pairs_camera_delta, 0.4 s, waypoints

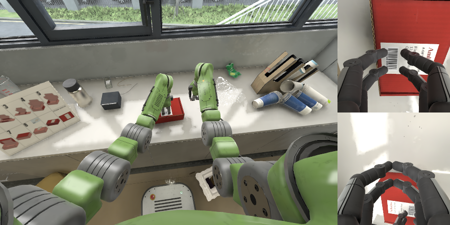R 163 -104 872, -4 37 93, 17 92 -36, 0, tips 18 -8 146, 18 5 145, -18 6 145, -18 -7 146. L -24 -15 867, 0 53 85, -17 -83 53, 21, tips 19 19 146, 18 -19 147, -18 -18 146, -18 18 146. Base. Head -7 56. Camera 810, 0 -56 -83

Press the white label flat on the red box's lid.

R: position x=+0 y=+0 z=+1 thumb thumb_x=+0 thumb_y=+3 thumb_z=-1 index index_x=+0 index_y=-3 index_z=-1 middle middle_x=+0 middle_y=-3 middle_z=-2 ring ring_x=+0 ring_y=+4 ring_z=-1 | L: position x=+0 y=+8 z=+14 rotation rx=+0.3 ry=-0.2 rz=+0.2 thumb thumb_x=+0 thumb_y=+0 thumb_z=+0 index index_x=+0 index_y=+0 index_z=+0 middle middle_x=+0 middle_y=+0 middle_z=+0 ring ring_x=+0 ring_y=+0 ring_z=+0 | base forward=+0 left=+0 turn_left=+0.0
